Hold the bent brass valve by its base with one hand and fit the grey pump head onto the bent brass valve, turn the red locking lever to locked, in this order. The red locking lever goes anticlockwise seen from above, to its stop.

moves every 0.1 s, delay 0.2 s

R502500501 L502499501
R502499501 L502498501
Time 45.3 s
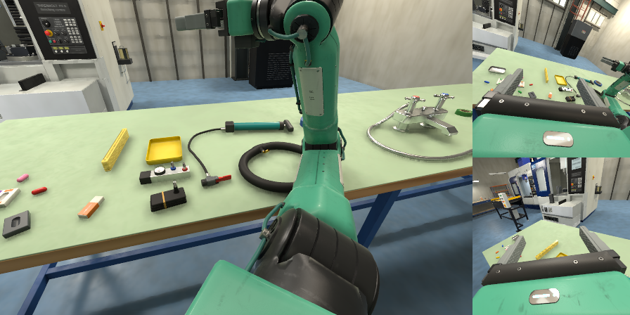C533 R483498374416507555555499584110e563573380 L388500257497507600598483504110e376562140

R502496501e500496500 L502494501e500496501
R502491501e500491500 L502489501e500491501
R502485500e500486500 L502485500e500486500
R500481498e500482500 L500482499e500483500
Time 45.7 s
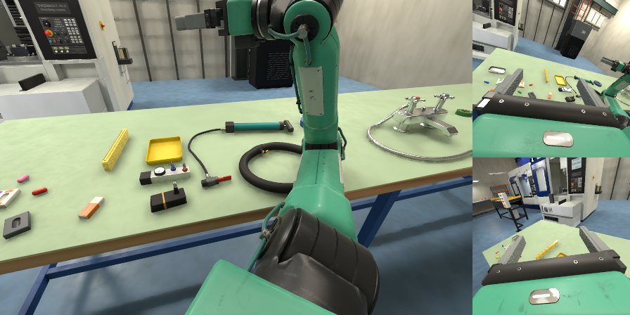C533 R483499374416507555555499584110e562573379 L388500257497507600598483504110e376562139

R500476498e500478500 L500477498e500478500
R501474499e500475500 L501474498e499475501
R501470499e502470500 L501470499e499474503
R501473498e502473500 L501473499e499476502
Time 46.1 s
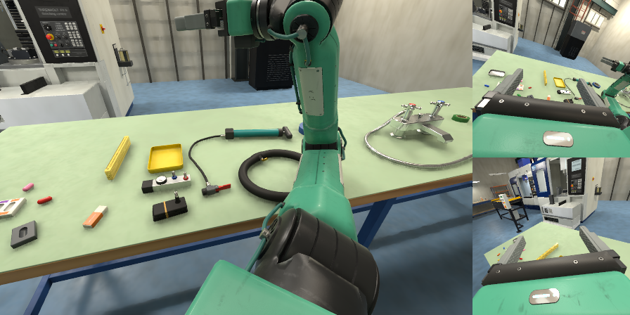C533 R483498374416507554555499584110e562573379 L388500257497507600598483504110e376562140

R501476498e501477500 L501477499e500479501
R501478499e500480500 L500479499e500480500
R500477499e500479500 L501478499e500479500
R500475499e500476500 L501476498e500477500
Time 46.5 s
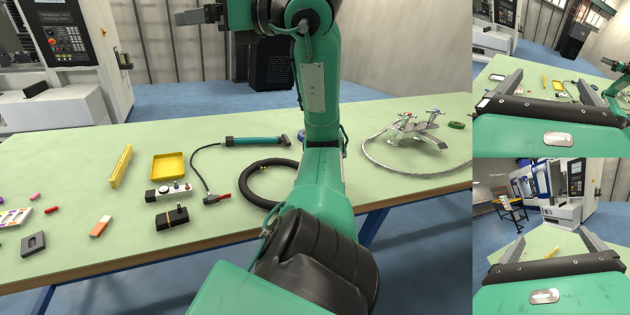C533 R483497374416507555555499584110e563571379 L388499258497507600598483504110e375561140

R501475499e500476500 L501475498e500476501
R501477498e500478500 L501476499e500478500
R501478499e500479500 L501478499e500478501
R501478499e500479500 L500478499e500480501
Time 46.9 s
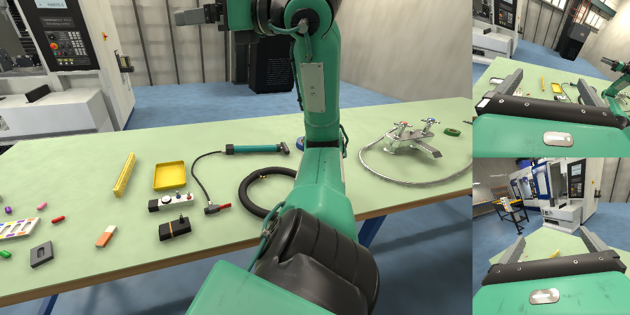C533 R483497374416507554555499584110e563571379 L388499258497507600598483504110e375561140

R501478499e500480500 L500479498e500480500
R501477498e500479500 L501478498e500479500
R501475498e500476500 L501475498e500477501
R501475498e500476500 L501475499e500476501
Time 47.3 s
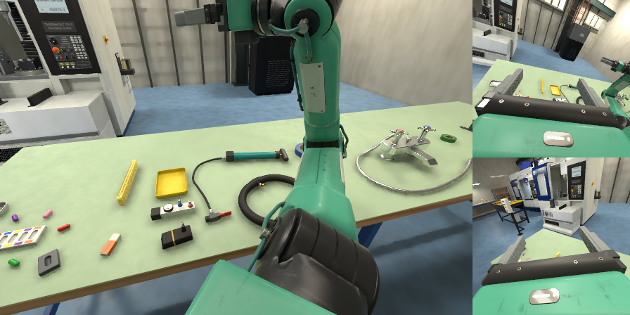C533 R483497374416507554555499584110e563571379 L388499257497507600598483504110e376561140

R500476499e500478500 L501477499e500477500
R500476499e500478500 L501477499e500477500
R501476499e500477500 L501476499e500477500
R501476498e500478500 L501476498e500478501
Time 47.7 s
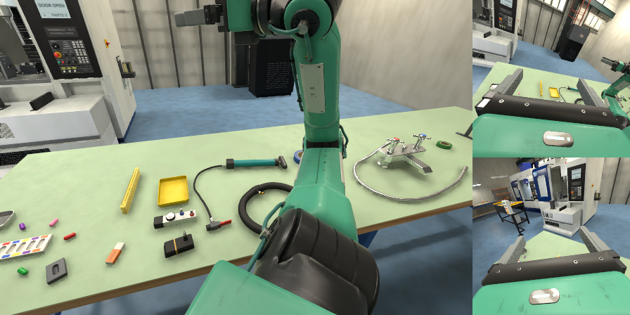C533 R483497374416507554554499584110e563571379 L388499258497507600598483504110e376561140

R501477498e500478500 L501477498e500478501
R501475498e500476500 L501476499e500477501
R501476499e500477500 L501476499e500477500
R501478499e500480500 L501478498e500479500
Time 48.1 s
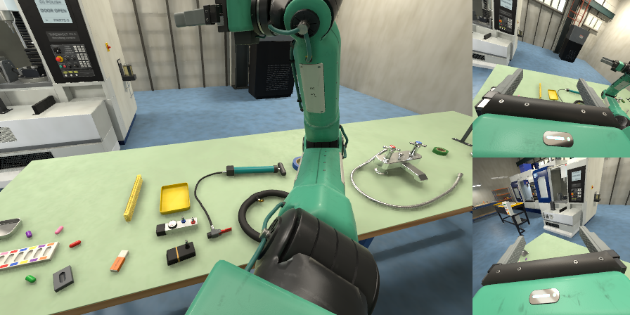C533 R483497374416507554555499584110e563571379 L388499258497507600598483504110e376561140

R501483499e498485500 L501483498e501482498
R501488498e498489500 L501488499e501487498
R501492498e499495501 L500493499
hold
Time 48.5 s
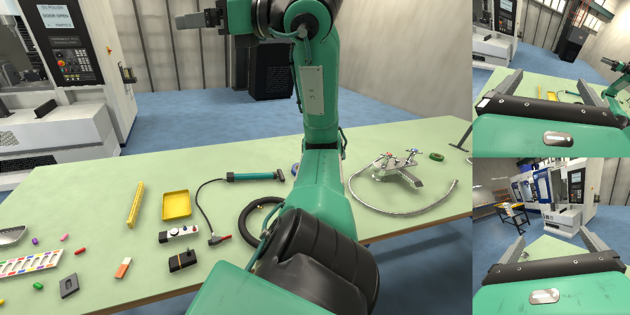C533 R483499374416507554555499584110e562573379 L389500258497507600598483504110e376562139

hold
hold
hold
R499504499500500498460 L503502501500500502460
R496510500500501495460 L505506504499501505460
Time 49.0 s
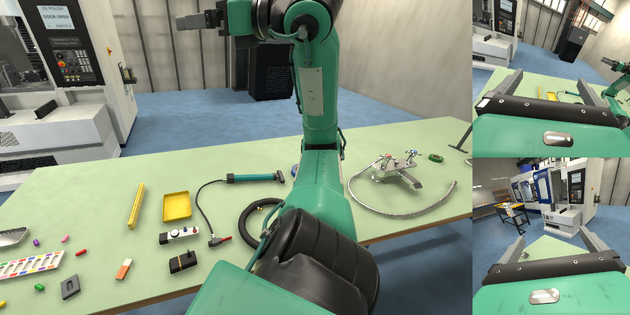C533 R483499374416507554554499584110e562573379 L388500258497507600598483504110e376562139

R493520502500501491460 L507512508498502509460
R490527504501501488460 L509517512498503512460
R488535505501501485476 L512523516497503516470
R486541506501502482500 L514527518497504518500
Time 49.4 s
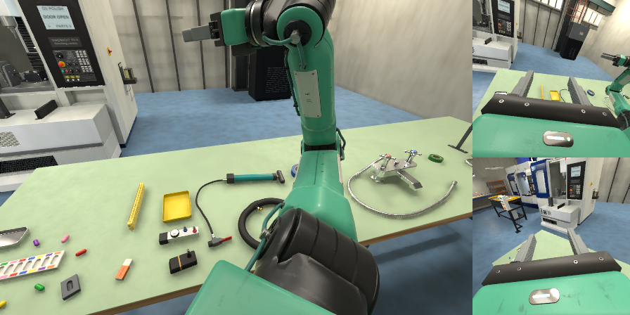C533 R480506375418516555555492583043e562574379 L391505261498509600600494502050e375563141

R486543505500501481500 L515528518497504519500
R487543504500501481500 L516528518497504518500
R489543502500500481500 L516528518497505518500
R490544501500500481500 L516528518497505519500
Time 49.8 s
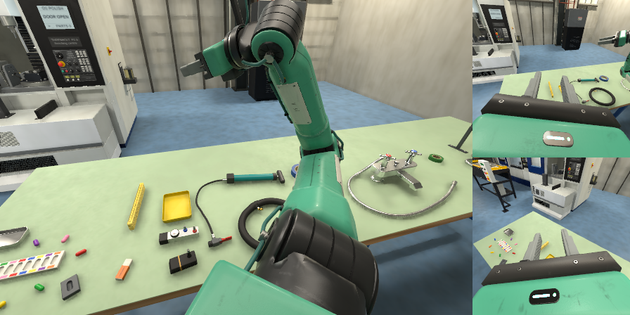C533 R474524378426536557552477582040e562576379 L397517269501514599598521496040e374567146

R491544500499499481500 L517527518497505519500
R492544499499498481500 L518527517497505519500
R493543498498498481500 L518528517497506518500
R493543498498498481500e507485499 L519528516497506518500
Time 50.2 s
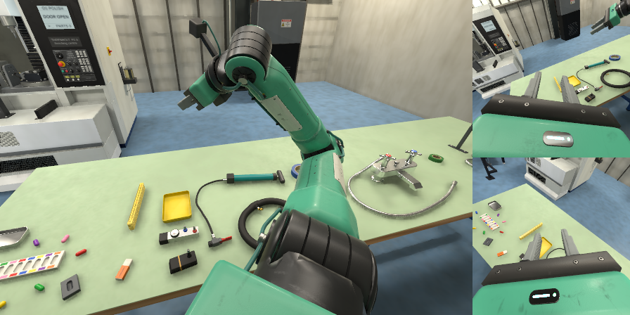C533 R470543378438555556543464583040e563576378 L403529278504519598588546488040e372569152

R494543496498497481500 L519528516498506518500
R496544494497496481500 L520528516498506518500
R498544493497496481500 L520528516498507518500e498503518
R498544493497496482500 L521527515498507518500e498501518
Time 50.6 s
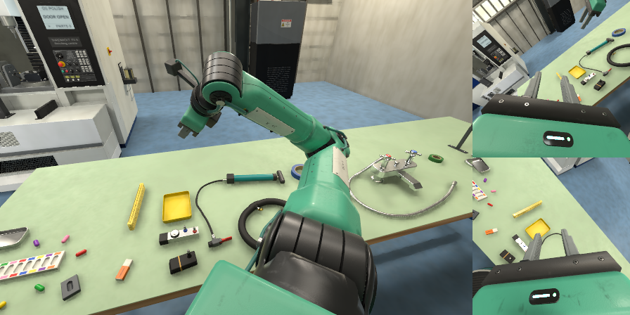C533 R467562378454572552529457586040e565571378 L411542285507524597571567479040e371572159

R499544492496496482500 L521527514498507518500e498502518
R500543491495495482500 L522528514498507518500e498504520
R501543490495495483500 L522528514499507518500e499505521
R502544489494495483500 L523528514499508518500e500502522
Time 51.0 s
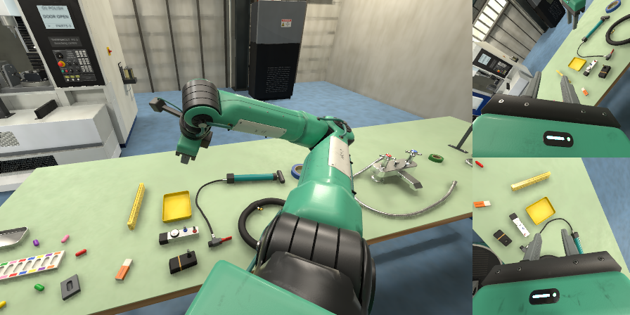C533 R466581375472585545512456589040e565562379 L420553292510529595549582470040e370573167

R503544488494494483500 L524527514499508518500
R504543486493494483500 L524527514499508518500
R505543485493494484500 L525529513499508517500
R505543485492494484500 L525528513499509517500
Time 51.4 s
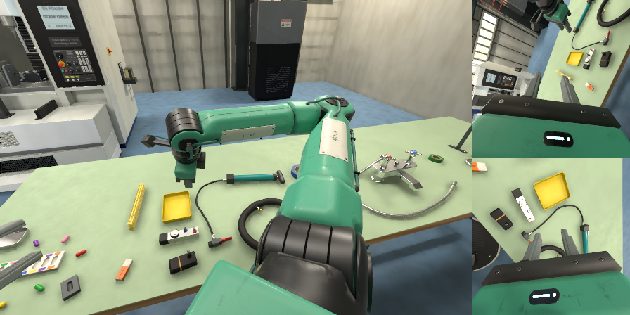C533 R467600370491593536494463593040e560546379 L429566299512533594522591465040e370575177

R506544484491494485500e463474504 L526528512499509517500
R507544482491494485500e459482505 L526527512499509517500
R509544481490493485500 L527527512499509517500
R509542481490493486500 L527527512499509517500
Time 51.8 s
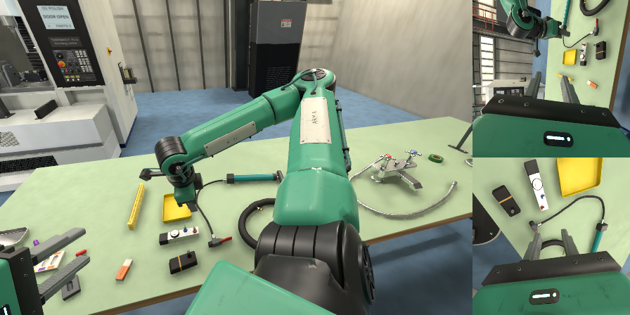C533 R469619364511596525479478595040e545533381 L440578305515538591495592462040e371576188

R509537482491495488500 L525525510500509515500
R508532484492496489500 L521521508500508513500
R505523488494496492500 L515515505500505509500e503496515
R503514492496497495500 L510509503500503506500e502494511
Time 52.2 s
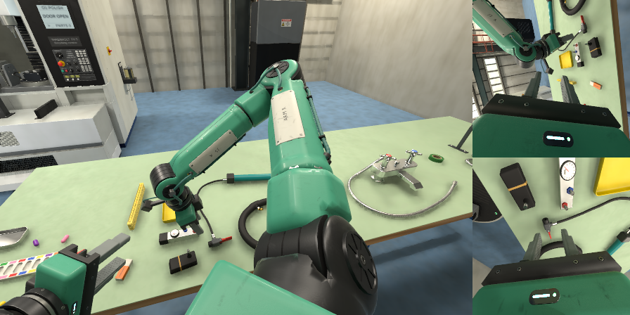C533 R473635357528595514469495595040e527531382 L450588310518542589470588464040e373576199

R502506496 L506504500500502503500e501497505
Le500501500
R501499498
hold
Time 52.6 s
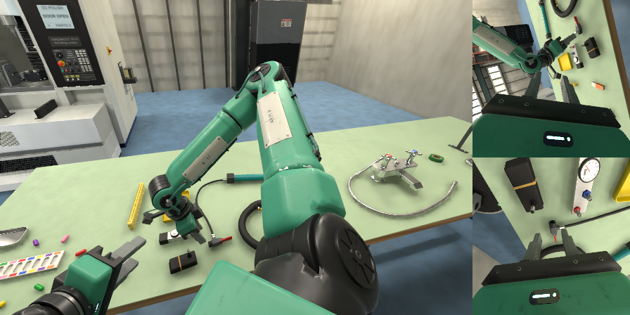C533 R474639356532594511466500594040e522532382 L453591311518543588464586465040e374575202

hold
hold
R501498499 L501498498
R501497499
hold
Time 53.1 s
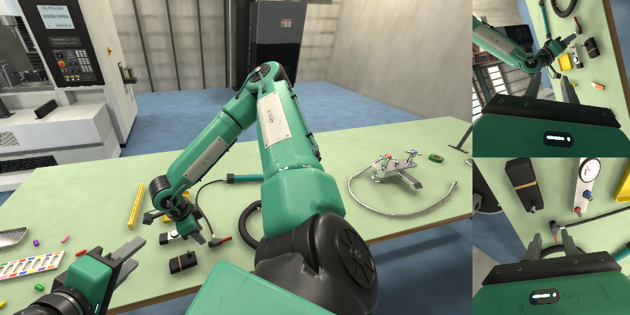C533 R474640356532594511466500594040e522532383 L453591311518543588464586465040e374575202

hold
hold
R502503500
R504509501
R507516502
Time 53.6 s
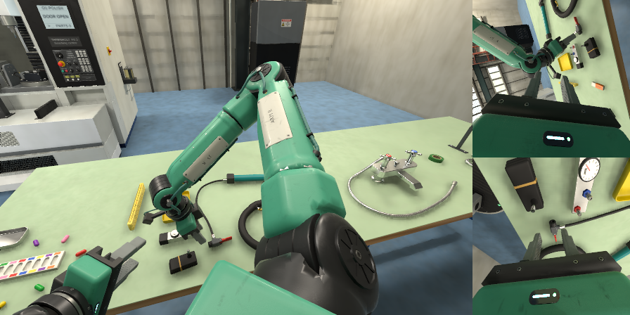C533 R474640356532594511466500594040e522532383 L453591311518543588464586465040e374575202

R509521504
R509523504501500500500e492507502
R509522504e485501499
R507518502e486500499
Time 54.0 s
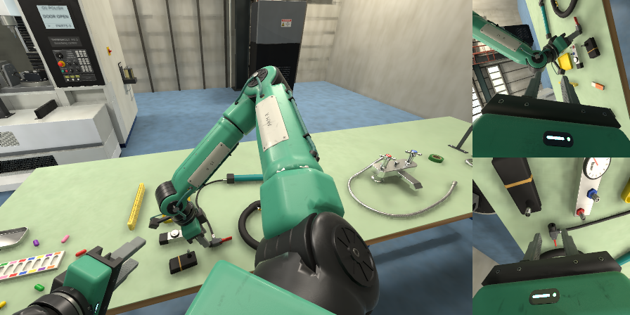C533 R477648358532594512466500594040e521535383 L453591311518544588464586465040e374575201

R505513501
R505509500
R504506500
hold
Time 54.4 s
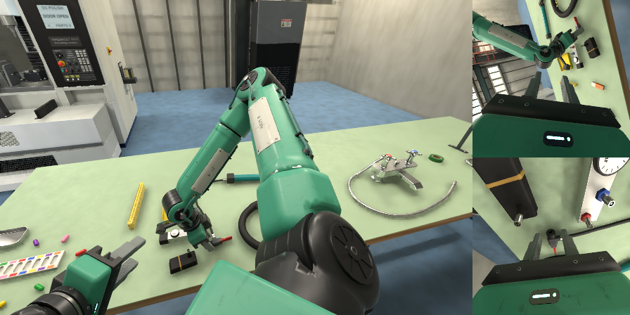C533 R480655359532594512466500594040e517536383 L453590311518543588464586465040e374575202

hold
R500499499500500500460
hold
hold
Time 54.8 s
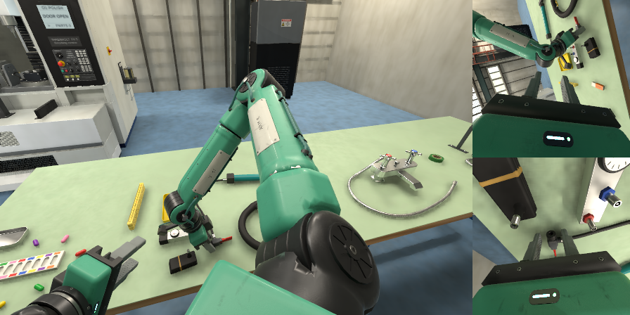C533 R480655359532594512466500594030e517536384 L453591311518543588464586465040e374575202

hold
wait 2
R501492499501502500500 L502500501500500501500
R501484499502504499500 L503502503500501502500
R500477499504506499500 L505505507500502503500
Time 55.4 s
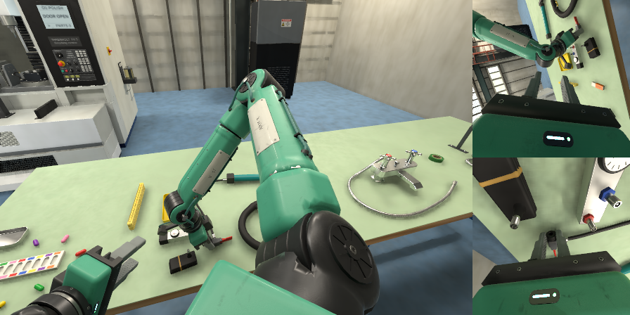C533 R480655359532594512467500594020e518536383 L453591311518543588464586465040e374575202

R500474500505509498500 L506507510500503504500
R499474502507512497500 L507510513500503505500
R499476503508515497500 L508511515500503505500
R497482504510516497500 L508512517500504505500
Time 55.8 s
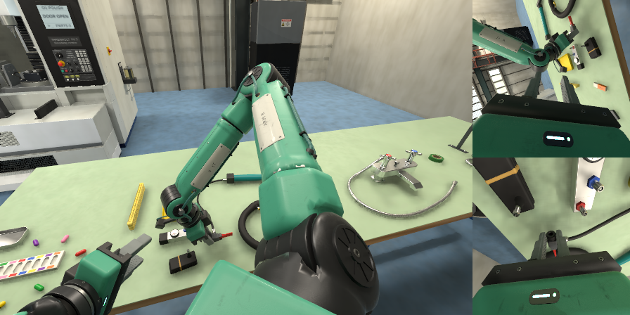C533 R480646359535593513477495597020e520531382 L455593315519545588458584466040e375575207

R497488505510517497500 L509512517500504506500
R497492505510517497500 L508512516500504506500
R497492504509517497500 L509511516501504506500
R497492504509517497500 L509512516501504506500e508495518
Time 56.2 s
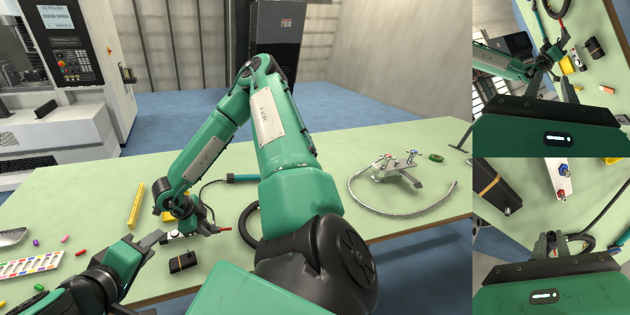C533 R479640361543589516500482598020e515527380 L458599323520546586450581468040e379575215

R497492504510517497500 L509512516500504506500e508494518
R497492505510516497500 L509511516500504506500e509495518
R497492504509516497500 L508512516500504506500
R496493504509517497500 L508512516500504506500
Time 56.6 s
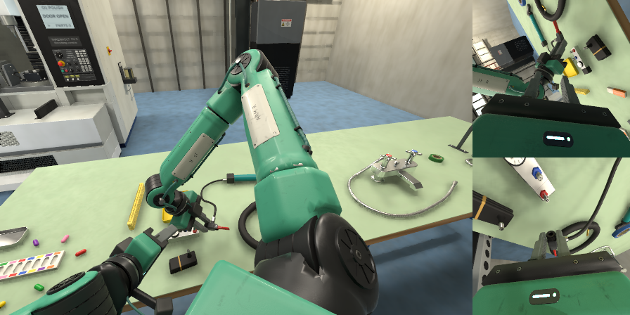C533 R477637364551585517523468592020e509525379 L462604330521548585441576472040e382573222

R496494504510517497500e486501497 L509512517500504506500
R497494504510517497500 L508512517500503505500
R497495504510517497500 L507512517500502504500
R497496503509517497500 L507511516
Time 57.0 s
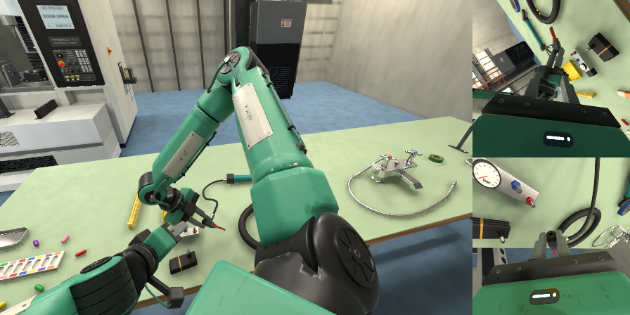C533 R476635366558580514542455579020e504524377 L465610338521550584433570475040e386573229

R497496503509516496500 L506512516500501502500
R497496504510516497500 L505512517
R496496504510517497500 L506512517
R496496503509517497500 L505512517
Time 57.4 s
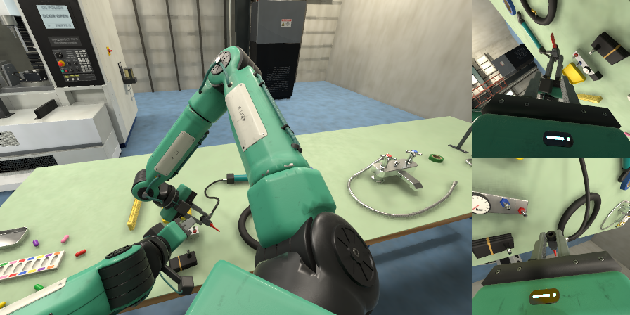C533 R474634368565575510556444560020e499524376 L467615345521551584430568476040e391574235

R497496503509516497500 L505512517
R497497502509515497500 L505511515
R497497502507513498500 L504509512
R498497501505509498500 L503505508501500500500
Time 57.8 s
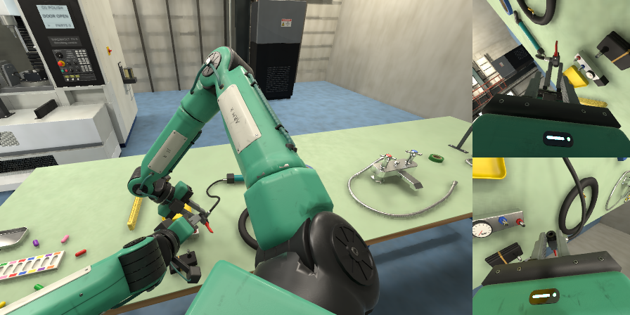C533 R473633370570572503566434537020e495524374 L469621353521551584430568476040e396578240

R499498500504506499500 L502503505
R500498499
hold
L501499499
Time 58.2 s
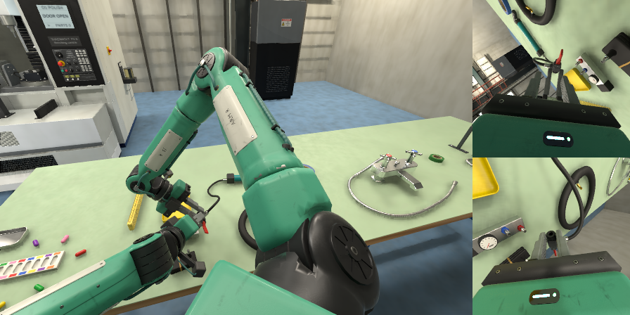C533 R471632371571570500568431524020e493524374 L470623357521550584430568477040e398580242

R501499499
L500500499
L500503500
L500507503
L501511507500499499500
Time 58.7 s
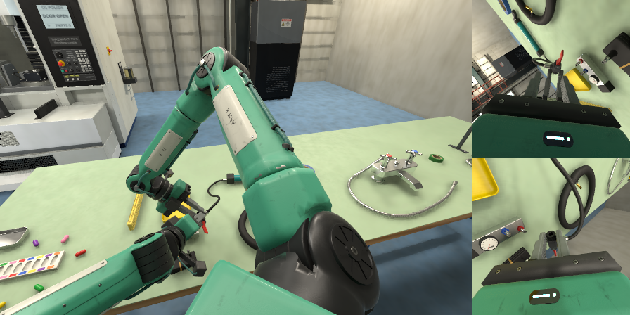C533 R472632371571570500568431524020e493524374 L470624357521550584430568477040e398581242

L501514509
L502513510
L502510510
L503505507
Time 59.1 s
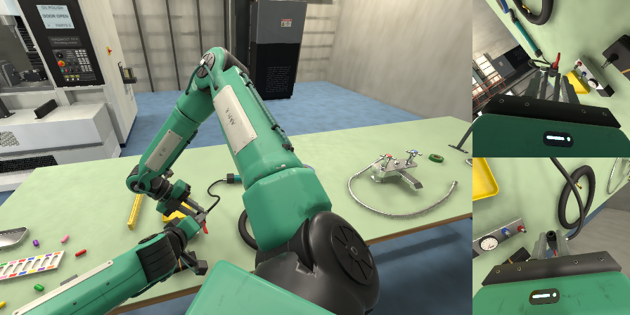C533 R472632371571570500568431524020e493524374 L471629360521550584431569476040e401585244

L502503504
hold
hold
hold
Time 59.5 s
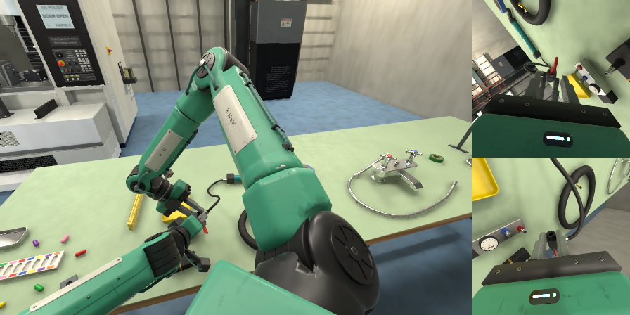C533 R472632371571570500568431524020e493524374 L471632363521550584431569476040e403586246

L502500502
L502502504501500500460
hold
hold
